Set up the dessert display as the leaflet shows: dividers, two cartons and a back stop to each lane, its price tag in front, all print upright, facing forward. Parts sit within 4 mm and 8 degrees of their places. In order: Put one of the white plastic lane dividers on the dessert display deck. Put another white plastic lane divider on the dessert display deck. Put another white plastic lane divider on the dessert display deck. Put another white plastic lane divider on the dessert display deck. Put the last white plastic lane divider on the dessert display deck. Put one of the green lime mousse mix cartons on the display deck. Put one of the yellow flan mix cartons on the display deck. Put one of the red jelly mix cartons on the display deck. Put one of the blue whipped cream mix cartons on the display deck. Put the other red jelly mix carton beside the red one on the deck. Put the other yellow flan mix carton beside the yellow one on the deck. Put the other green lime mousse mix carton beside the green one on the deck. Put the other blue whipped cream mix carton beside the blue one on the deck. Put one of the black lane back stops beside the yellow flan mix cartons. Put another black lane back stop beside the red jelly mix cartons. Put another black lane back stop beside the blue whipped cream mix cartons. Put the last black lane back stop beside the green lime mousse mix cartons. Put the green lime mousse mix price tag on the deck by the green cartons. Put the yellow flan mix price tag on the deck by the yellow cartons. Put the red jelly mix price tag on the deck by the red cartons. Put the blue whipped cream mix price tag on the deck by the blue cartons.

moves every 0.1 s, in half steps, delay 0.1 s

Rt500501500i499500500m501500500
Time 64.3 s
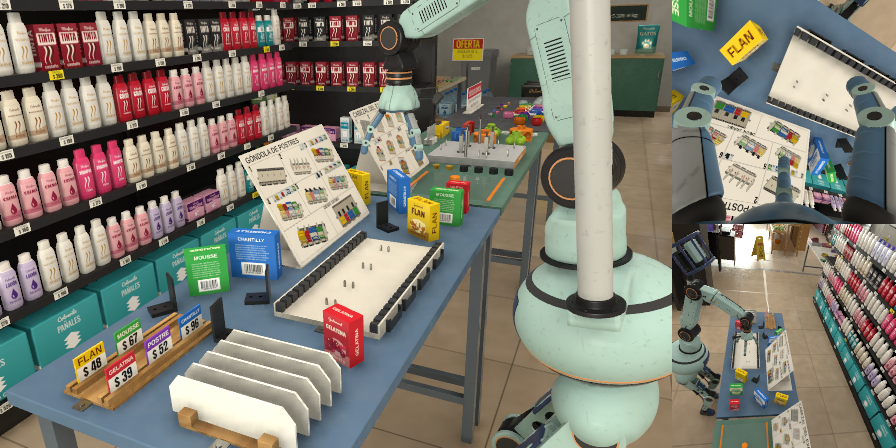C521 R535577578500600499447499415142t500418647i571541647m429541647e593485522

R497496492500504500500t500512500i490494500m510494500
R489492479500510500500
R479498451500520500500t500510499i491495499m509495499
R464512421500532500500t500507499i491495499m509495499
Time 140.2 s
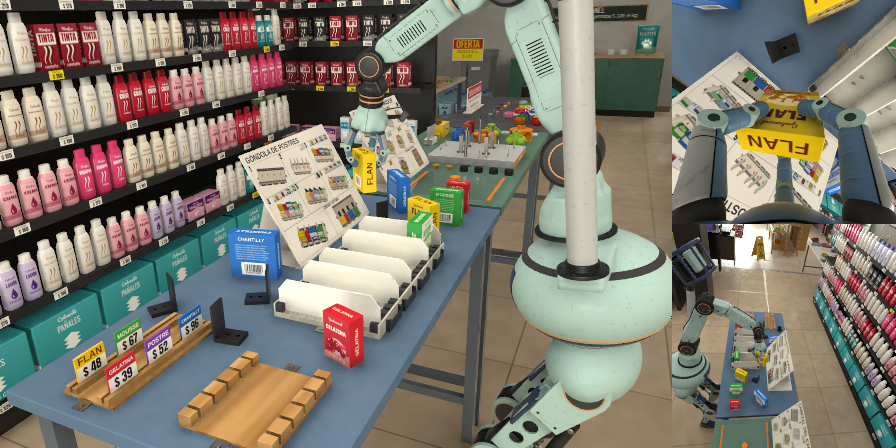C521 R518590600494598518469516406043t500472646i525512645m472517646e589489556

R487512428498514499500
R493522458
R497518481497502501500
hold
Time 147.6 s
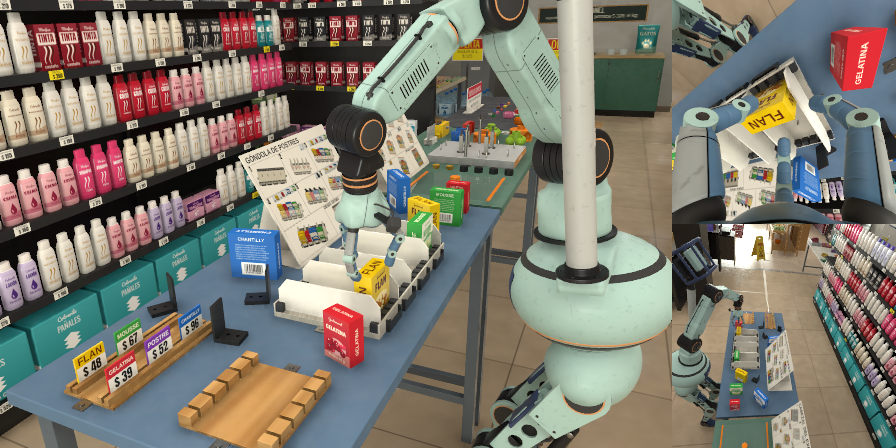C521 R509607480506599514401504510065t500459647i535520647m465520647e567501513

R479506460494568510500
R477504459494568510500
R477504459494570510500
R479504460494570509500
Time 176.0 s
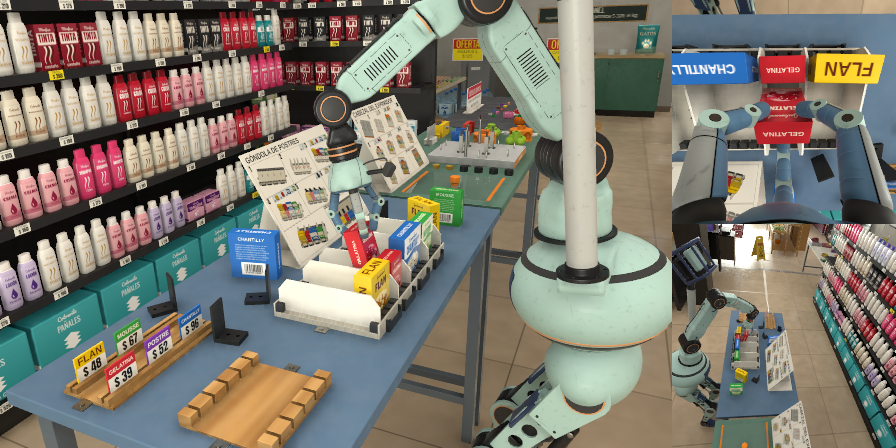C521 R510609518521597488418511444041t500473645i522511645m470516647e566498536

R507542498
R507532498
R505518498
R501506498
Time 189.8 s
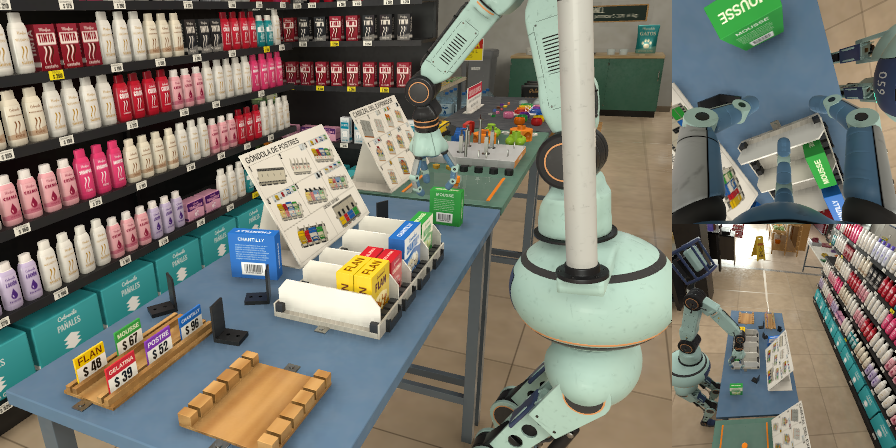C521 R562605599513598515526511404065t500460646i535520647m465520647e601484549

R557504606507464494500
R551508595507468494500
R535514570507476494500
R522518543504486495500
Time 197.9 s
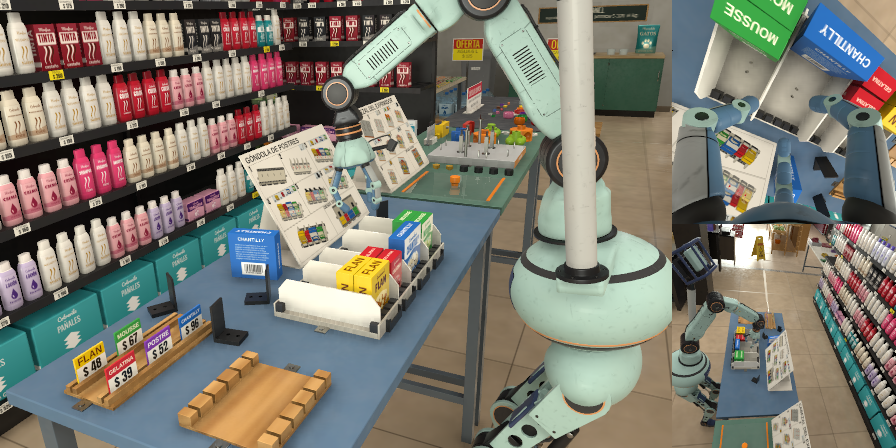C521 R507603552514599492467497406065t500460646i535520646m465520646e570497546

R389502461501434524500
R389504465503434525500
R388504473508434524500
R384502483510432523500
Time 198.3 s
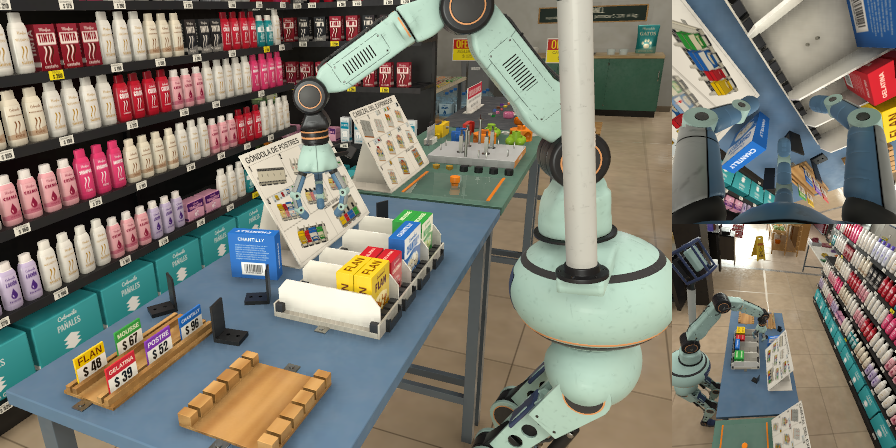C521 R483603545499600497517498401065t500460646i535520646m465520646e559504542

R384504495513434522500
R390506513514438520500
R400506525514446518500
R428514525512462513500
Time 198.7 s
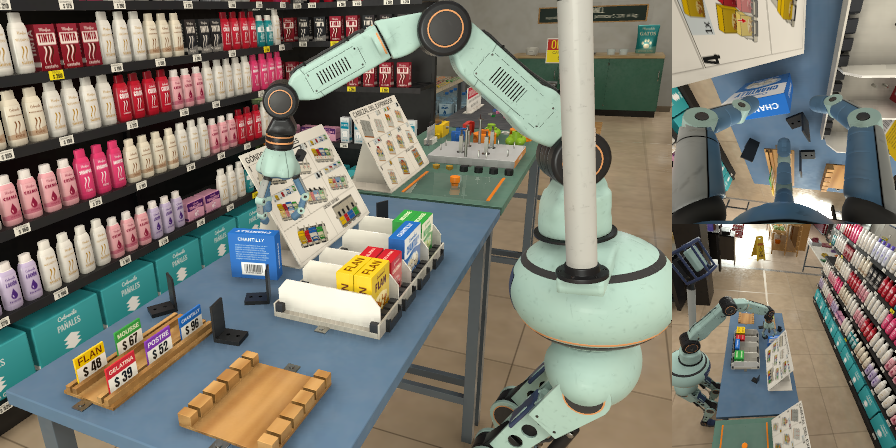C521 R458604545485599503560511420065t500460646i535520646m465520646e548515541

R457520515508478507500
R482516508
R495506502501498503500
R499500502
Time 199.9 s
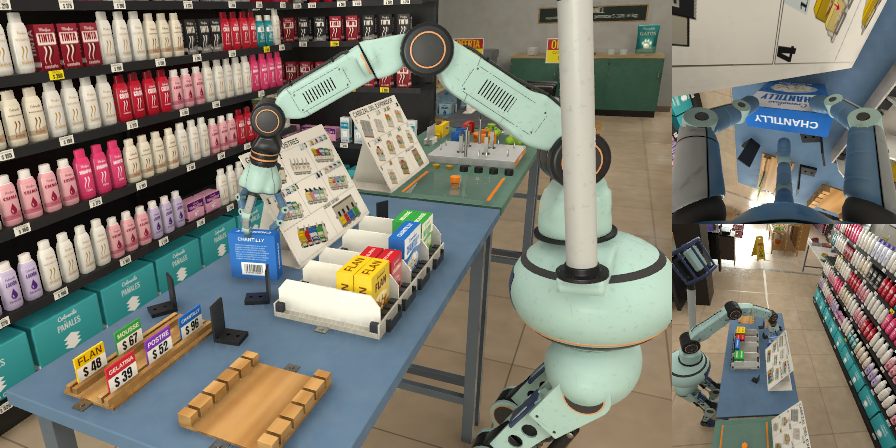C521 R451613549479598504570518430065t500460646i535520646m465520646e545520542

R501538498t500505500i496497500m505497500
R500522500t500511500i490494500m510494500
Rt500511500m510494500
Rt500511500i490495500m510494500
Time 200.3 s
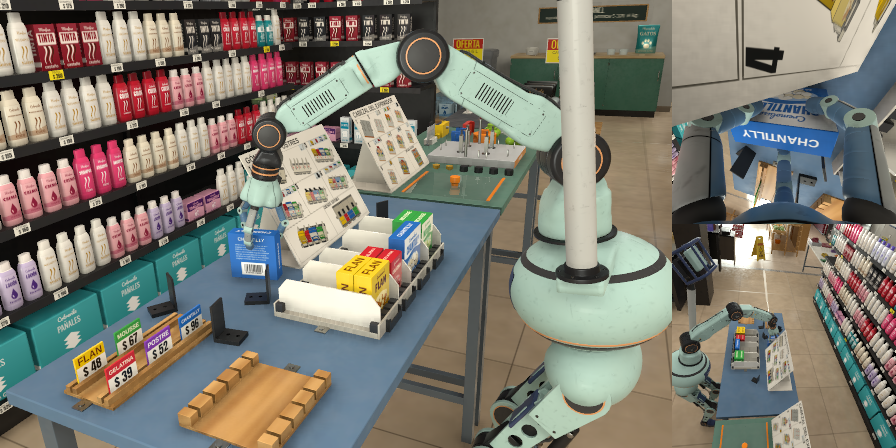C521 R451620549479598504569518430051t500467646i530517646m471517647e543523543

Rt500500499i499500500m502499499
Rt500502499i497499499m507496497
Rt500505497i493498497m512493495
Rm511493496
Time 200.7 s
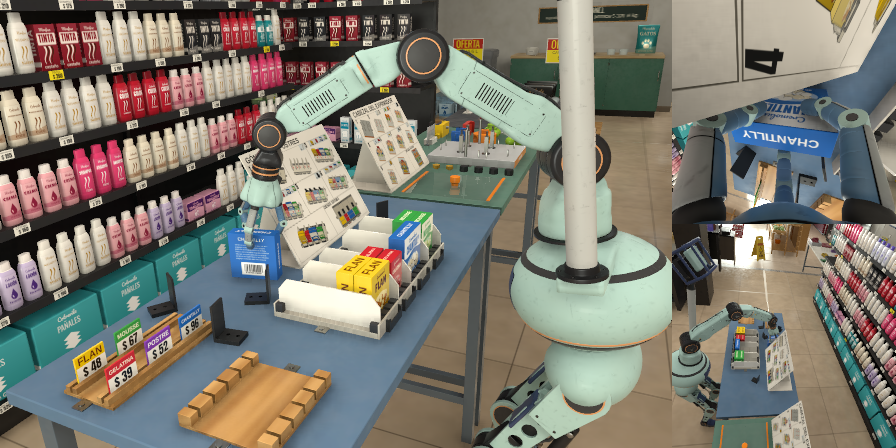C521 R451620549479598504569518430046t500470646i527514646m472516647e543523543

R500494500t500507498i491498498m512493496
R500474500i492499498
R503450499m511493496
R514422492499510497500i493500498m511492496
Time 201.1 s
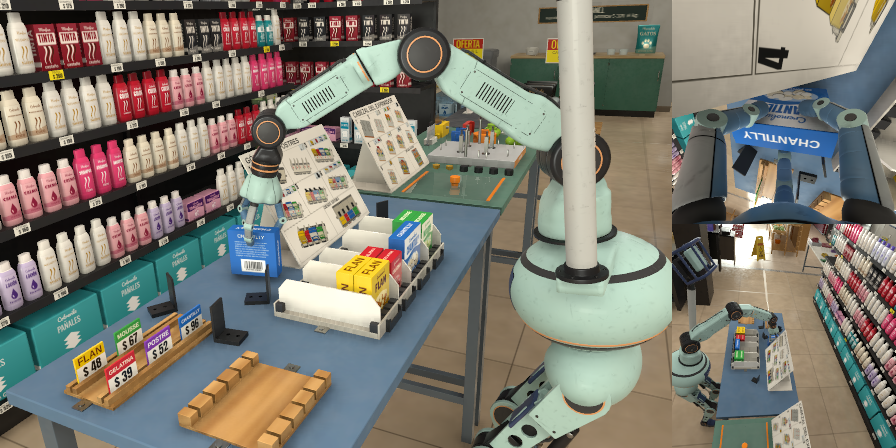C521 R451617549479598504569518430043t500472645i525513646m472517647e543522543

R529404486496522494500
R553416476495540490500
R574440465495558485500
R584462460493566484500i493501498m511491496
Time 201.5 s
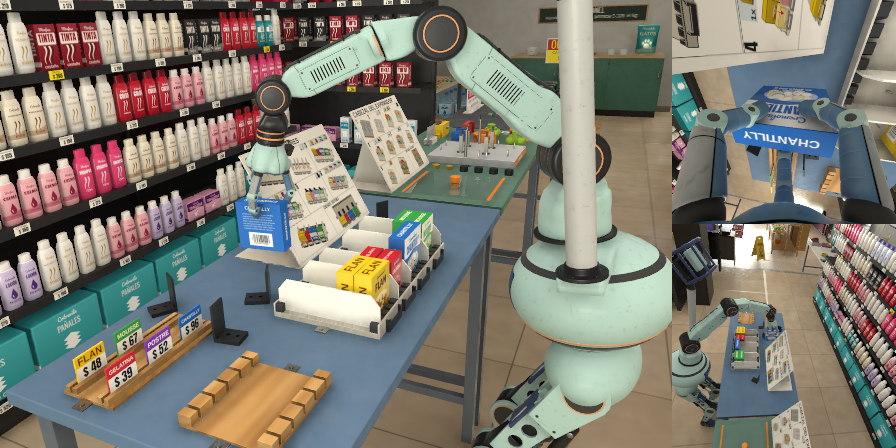C521 R460599544486599506553512416043t500472645i525513645m472517647e550513541

R587472463495568485500
R587476470498568484500
R586476478500566483500i493502499
R589478488502566484500
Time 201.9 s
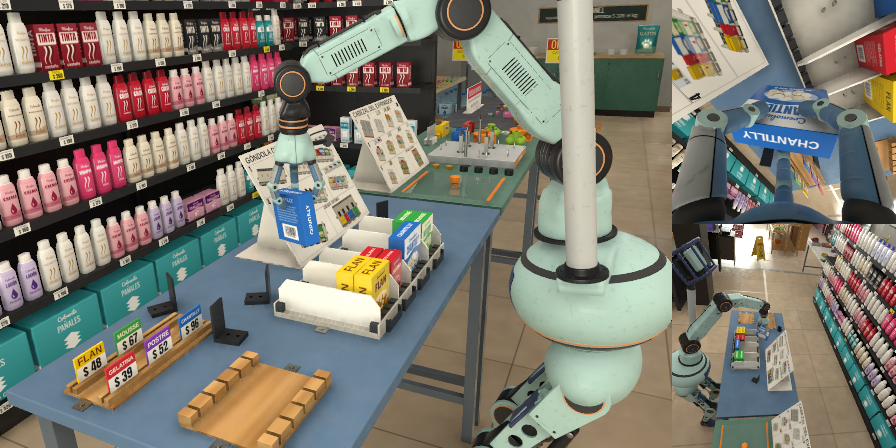C521 R481593536501600507501507400043t500472645i524513645m471516647e562502537

R589478496506566485500i494497498m512493496
R592478506508568484500
R591478514510568485500
R593482521513568484500
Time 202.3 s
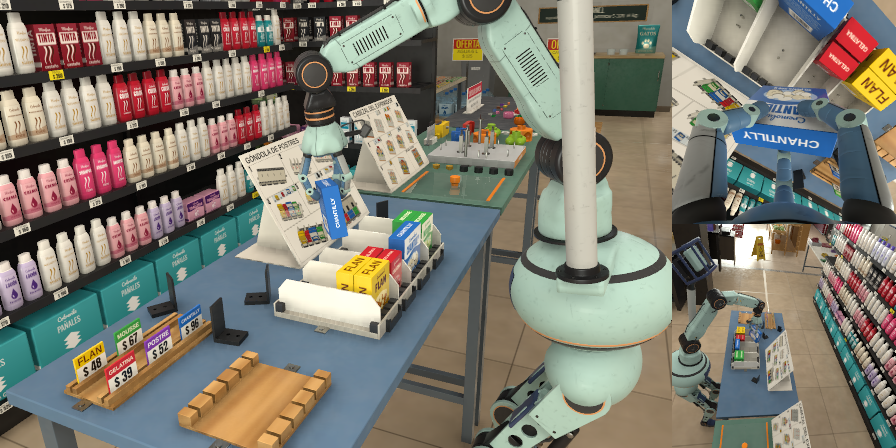C521 R501588537515599508454514412042t500472645i524511645m472517647e572495538

R590488522515564484500
R580508521514558486500i494501499
R564530519513546490500
R537546510507526492500
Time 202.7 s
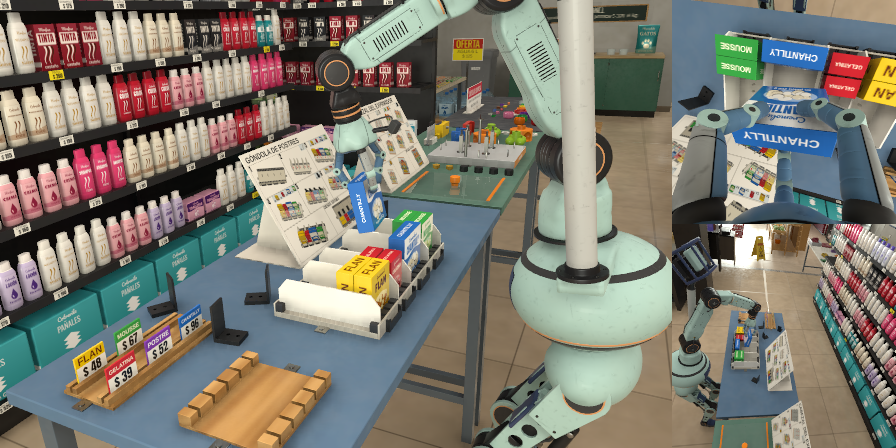C521 R518590541528596508425527440042t500472645i524511645m472517647e578491540

R514546503
R502528501
R500508500
hold
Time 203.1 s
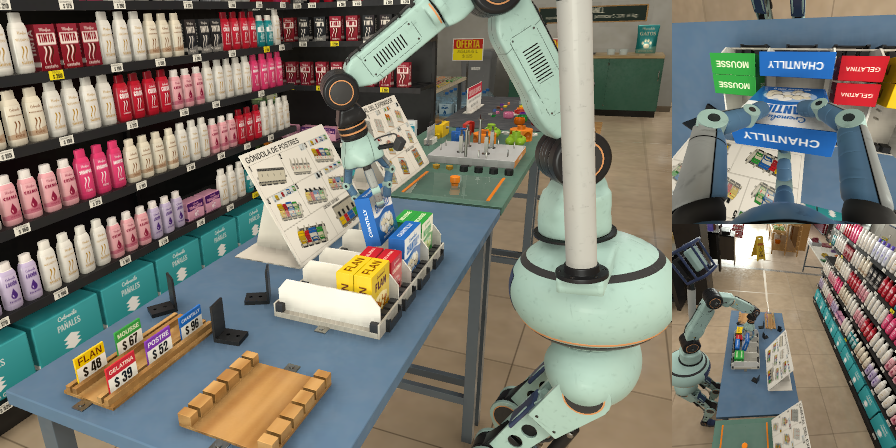C521 R520596541530595508423529444042t500472645i524511645m472517647e576493540

Ri493502498m511491496
R500500500
R499508497499502497500
R500520494495506496500i495498498m513493496
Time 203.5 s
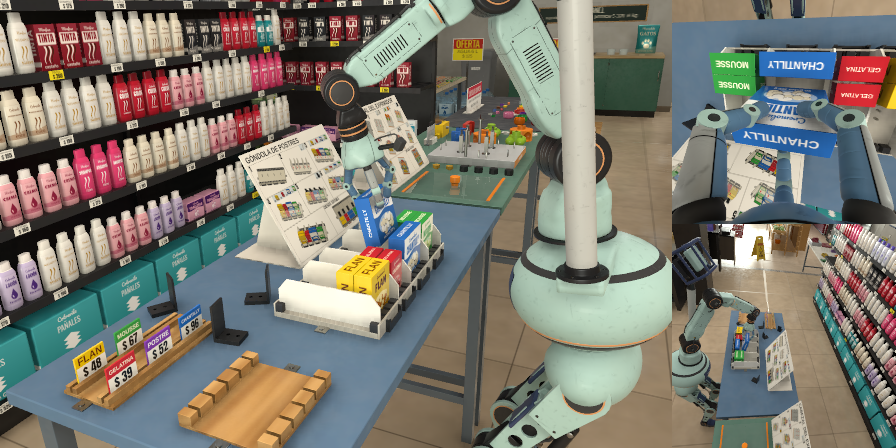C521 R520597541531595508423530444042t500472645i523512645m471516647e575493540

R502538494
R503552497
R505554498
R505550498
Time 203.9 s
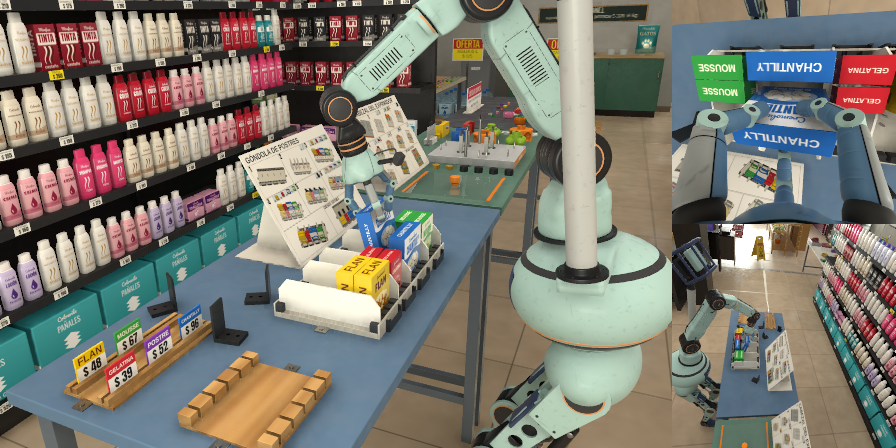C521 R521607540532595506422530445042t500472645i524510645m472517647e570496540

R507542498i494501499m511492496
R505534498
R503518497
hold
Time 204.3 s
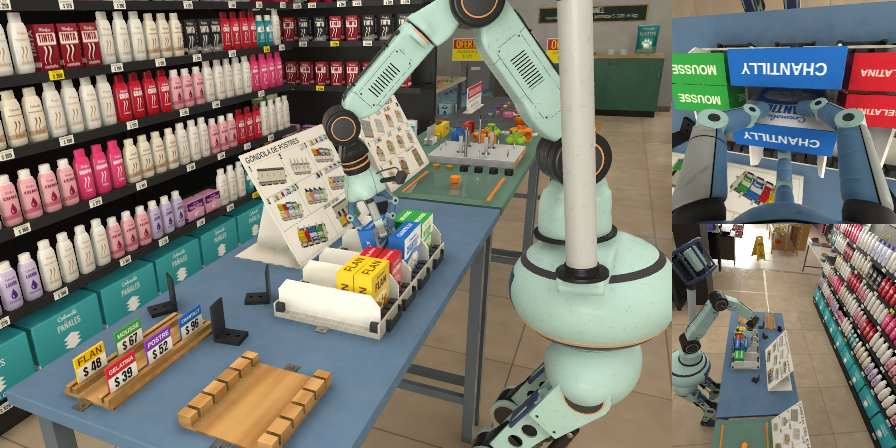C521 R522615540532595506422530445042t500472645i523511645m472517647e566498540

hold
hold
R501504503499500497500
R503510503t500503499i495501498m508493497
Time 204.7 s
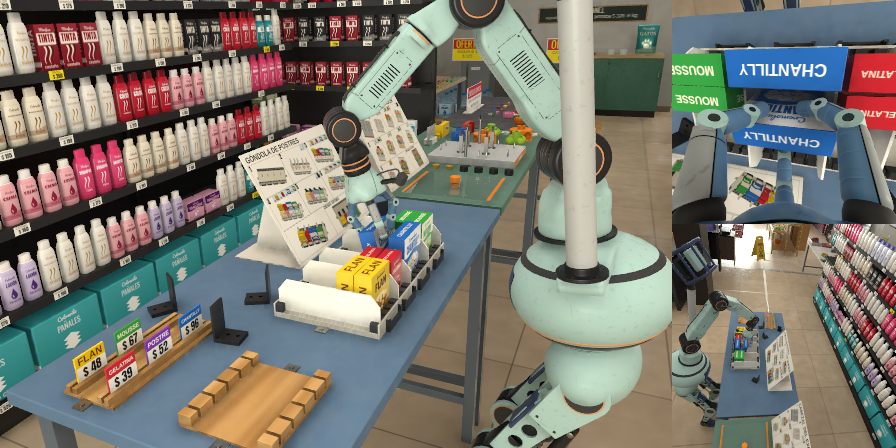C521 R522615540532594505422530445042t500472645i523511645m472517647e566499540

R501508503498500499500t500501500i498500500m503498500
Rt500499500i501501500m499501500
Rt500497500i503502501m498502500
Rt500495500i505503500m496502499
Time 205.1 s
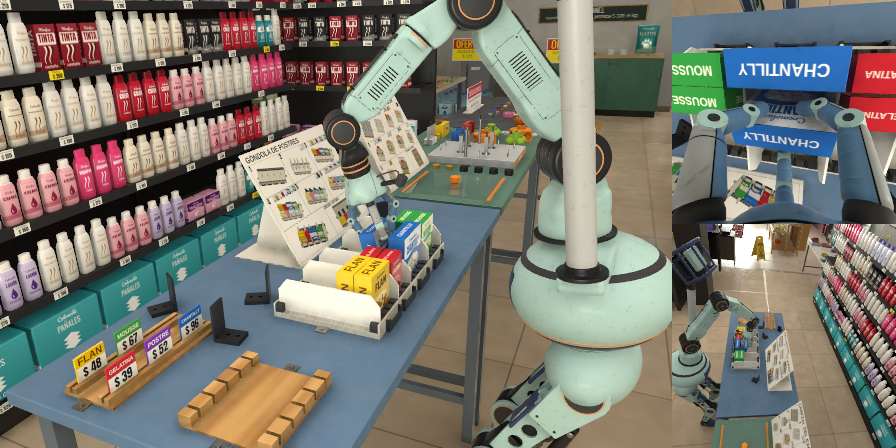C521 R522616540533594505422530445045t500471646i524511645m469518647e566499540

hold
Rt500497500i504503500m499501500
Rt500498500i503503500m501500500
R500498500t500498501i502503501
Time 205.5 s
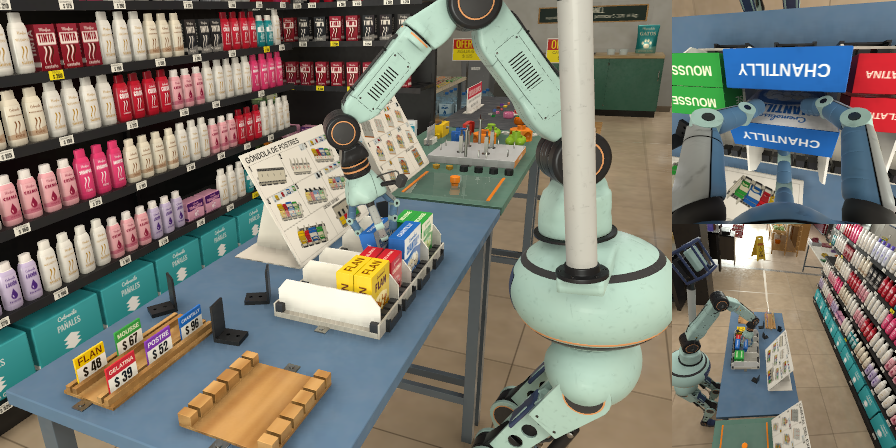C521 R522616540533594505422530445053t500466646i529514645m467519647e566499540

R500488500i502503501m501499500
R503478499
R508474497t500499500
R510472495
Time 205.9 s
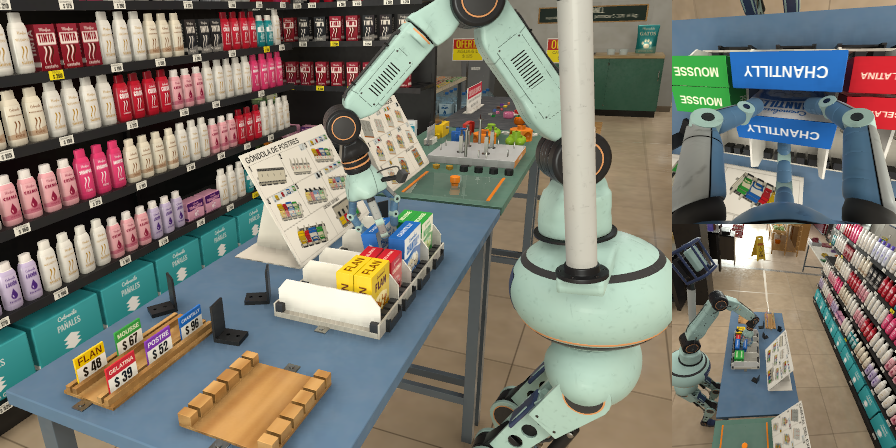C521 R523612540533594505422529445056t500465647i531517646m468518647e568497540

R511470494
R509468493t500498500i502502500m499501500
R497462490501504503500t500498500
R481458484504508506500
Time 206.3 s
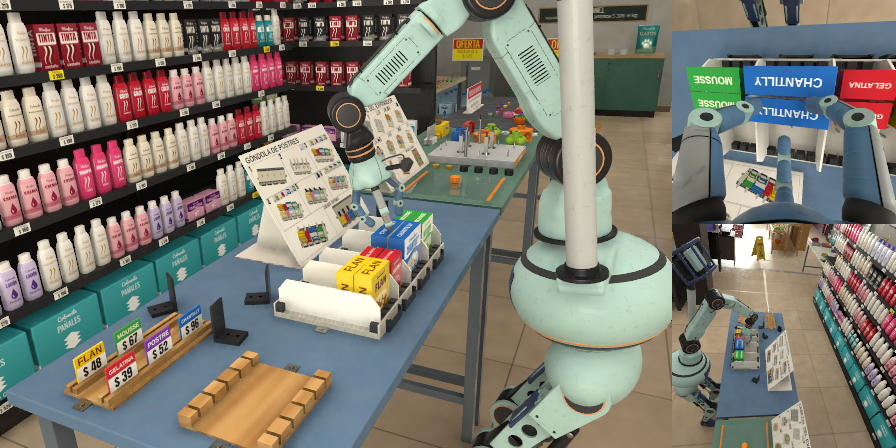C521 R524606538532595505422529445058t500463646i532518646m468519647e572495540

R449476461506516517500t500499500m499500500
R422500437511524528500
R408516423510528534500
R402520421509530538500
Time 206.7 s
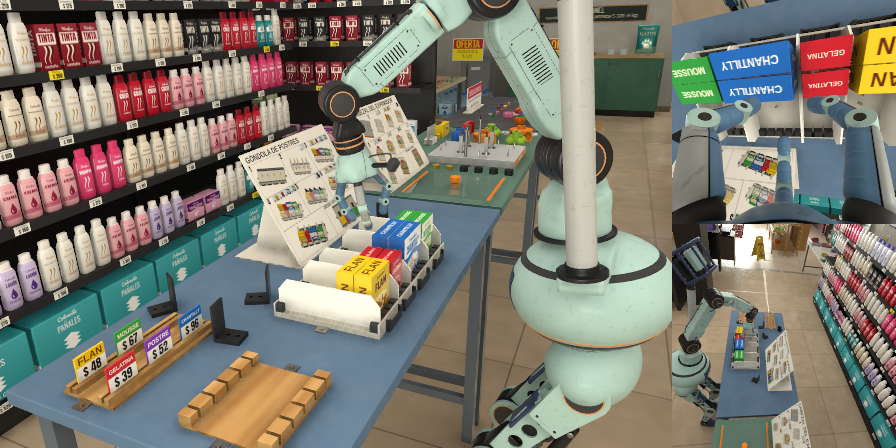C521 R511603529519598507411520458060t500462646i533519646m467519647e572494537

R400520420506532539500
R401520418504532538500
R399520417501532541500
R401522418499530540500
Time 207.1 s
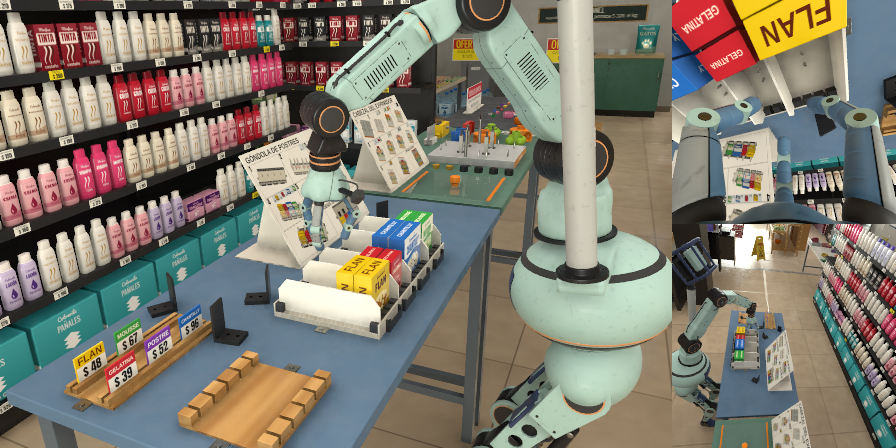C521 R489607512495599512402497481060t500462646i533519646m467519647e565500528

R401522418497530542500
R401522418497530542500
R403522419495530541500
R402522421492528542500
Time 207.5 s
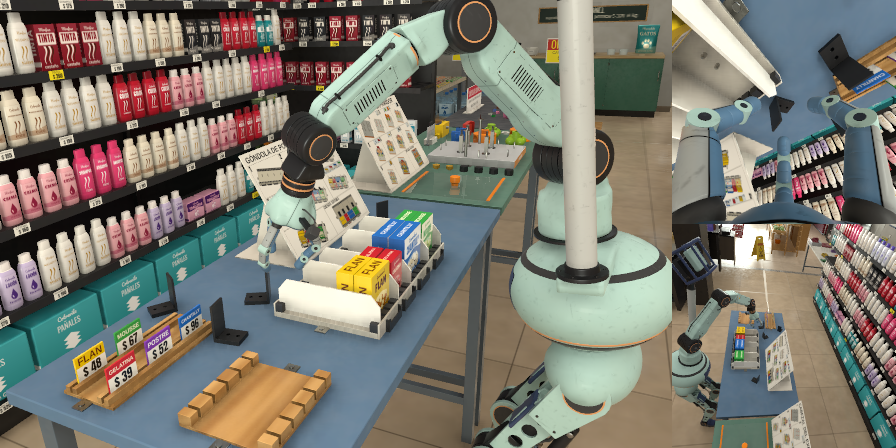C521 R467611495470594515405469504060t500462646i533519646m467519647e556509518

R407522425491524539500
R420524434491520535500
R442526451492516527500
R464526471495510517500
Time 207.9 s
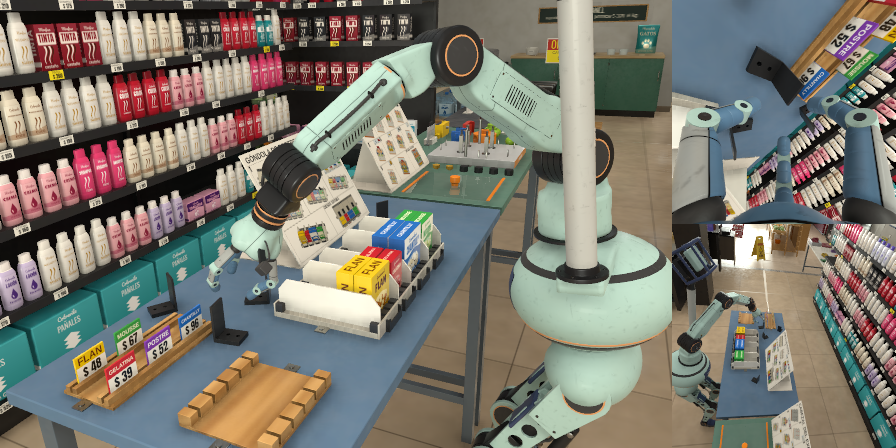C521 R447616480449584518419446524060t500462646i533519646m467519647e547524506

R484518487
R495508496499500504500
hold
hold
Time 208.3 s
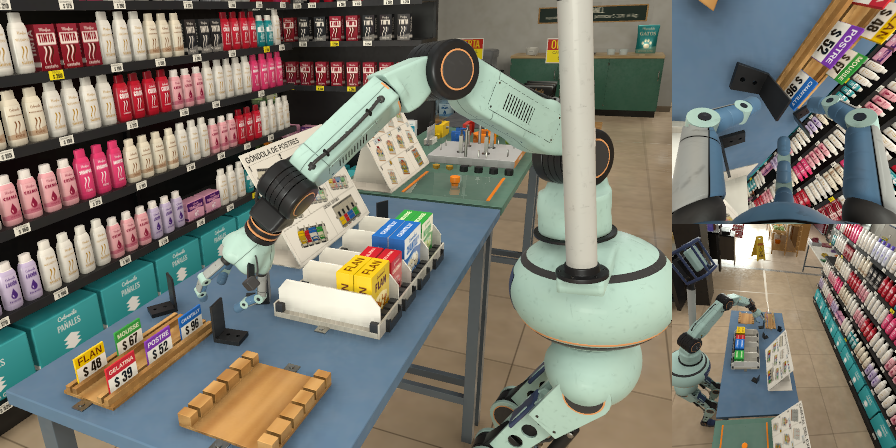C521 R445619478446582518422443526060t500462646i533519646m467519647e546527504

R500516504
R502530507
R502538505
R502536501t500506500i495497500m506497500
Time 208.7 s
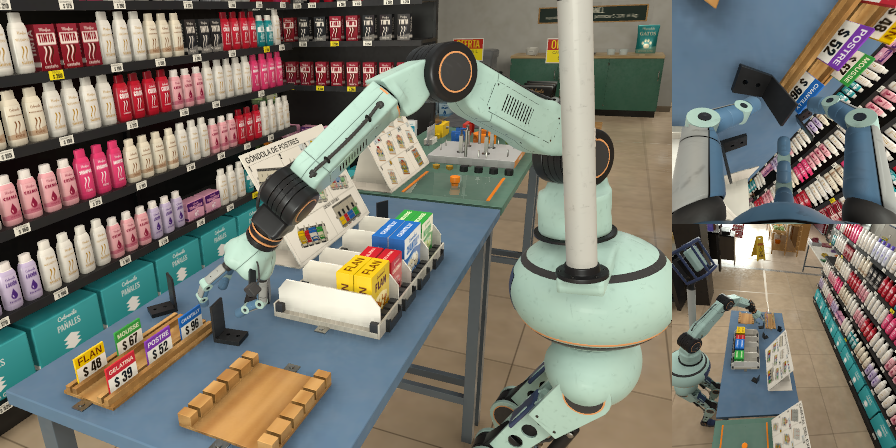C521 R445624479446582518422443526060t500462646i533519646m467519647e544529504

R500524500t500512500i490494500m511494500
R500510500t500512500i490494500m511494500
R500504500t500501500i498499500m503498499
R500506500t500501499i495497498m506497497
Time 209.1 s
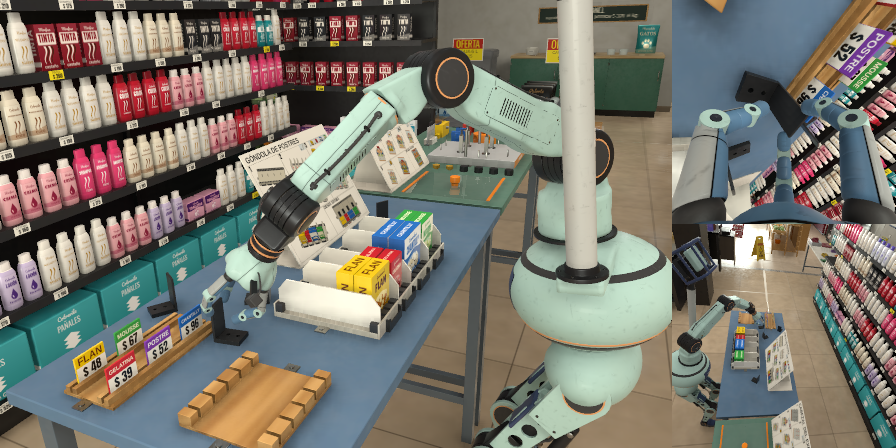C521 R445627479445582518422443526043t500473646i527515647m474515647e544530504

Rt500504497i490494495m510494495
R497502501t500508497i487493495m512493495
Ri488494496
R497502501
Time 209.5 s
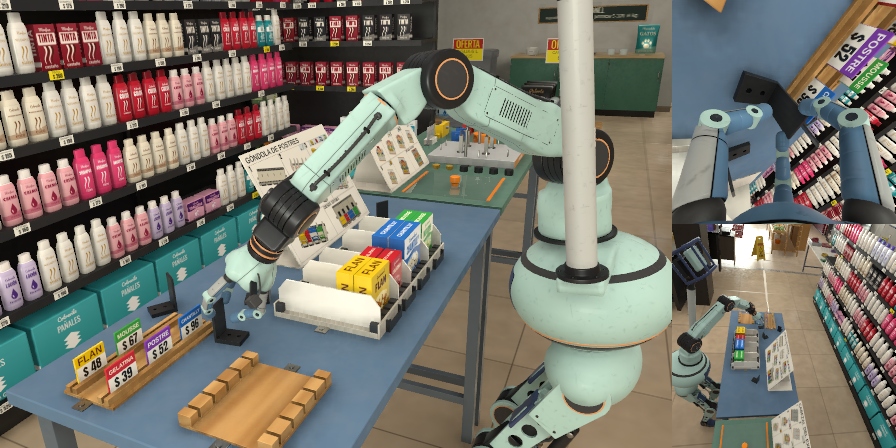C521 R444627479445582518422443526036t500478644i526512645m475511645e543531504

R496502500
R496498500i489497497
R497478501
R499450502501498498500
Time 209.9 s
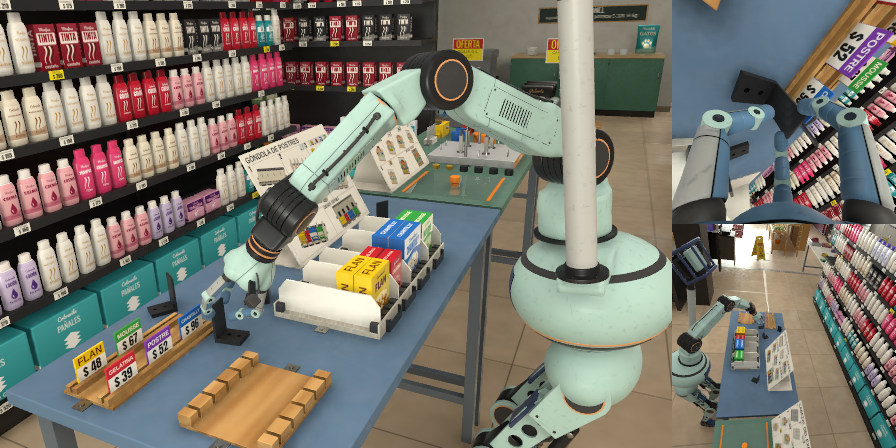C521 R444626480446582518422443526035t500479643i526510645m475510645e544530504

R507424505506486491500
R518412509510474485500
R526430515516460476500
R531458519521448469500
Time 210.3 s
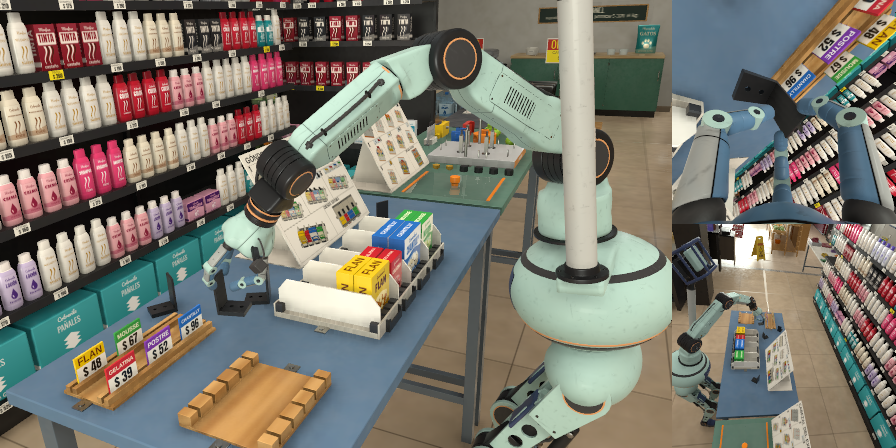C521 R448610481451586514414450507035t500479643i526510645m475509645e548521508

R535474520520440465500
R537484521518440466500
R537488521515438467500
R535490520512436468500
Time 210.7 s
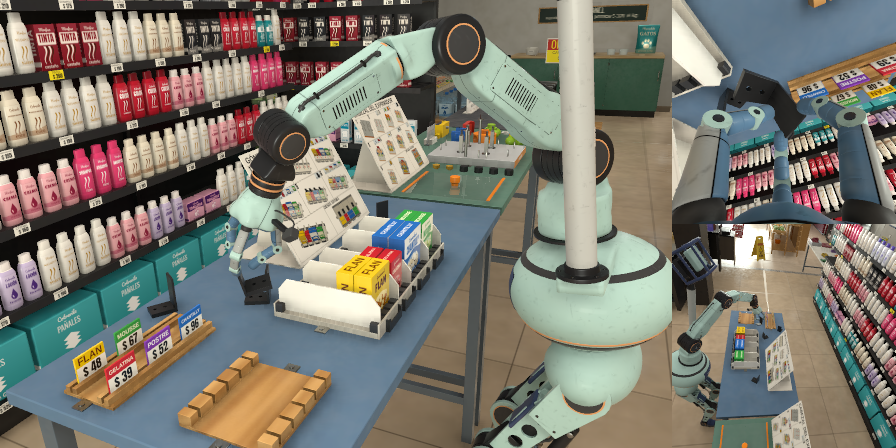C521 R456606485468595508412474461035t500479643i526510645m475509645e550517513

R536492518508434469500
R538494519505436472500
R537494521502434473500
R537494521499434474500
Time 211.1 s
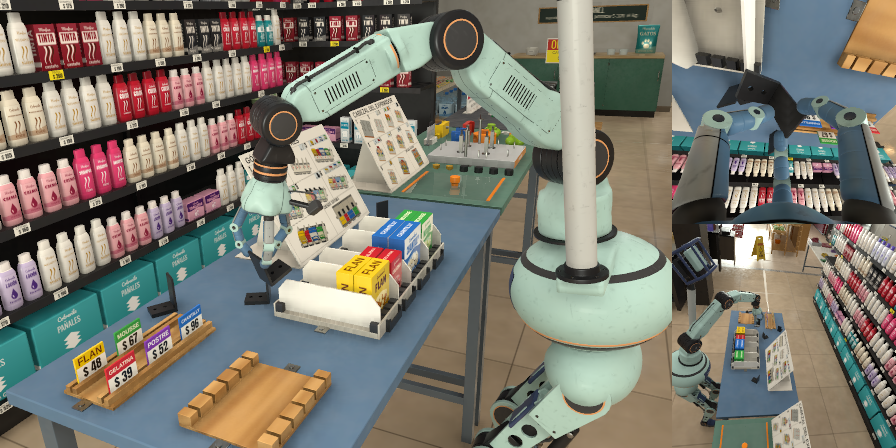C521 R465604489487599500438492422035t500479643i526510645m475509645e550515517

R537494521495432474500
R535492520492432476500
R535492520490434477500
R536494518487434478500
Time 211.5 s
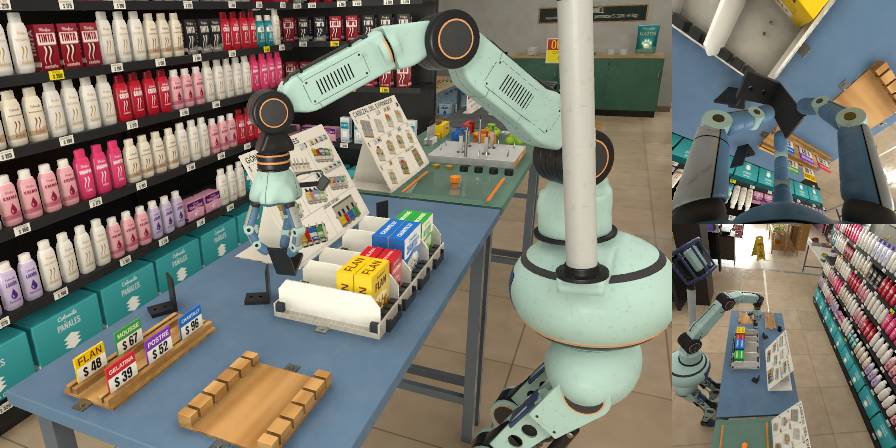C521 R473602492506600492483493402035t500479643i526510645m475509645e549516521

R537496521482434480500
R538494519479434481500
R537494521477434482500
R536496518474436483500
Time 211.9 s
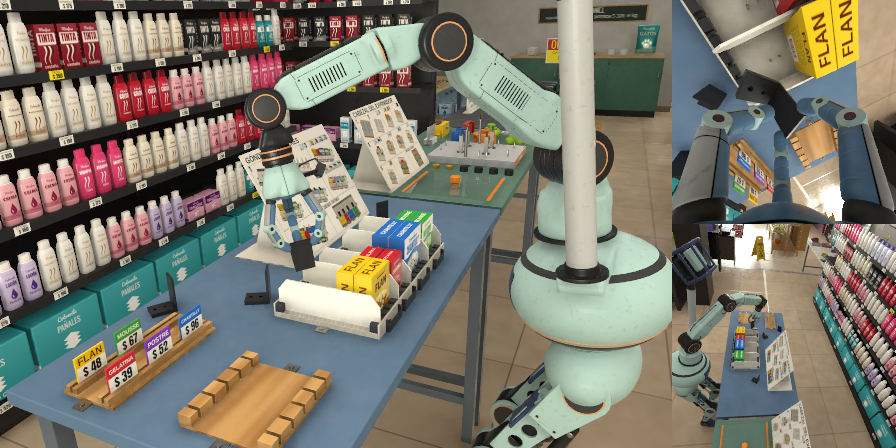C521 R481601496522596486524480405035t500479643i526510645m475509645e548516524

R536498518470436484500
R536502518467438485500
R537510521464440488500
R536520518463444490500
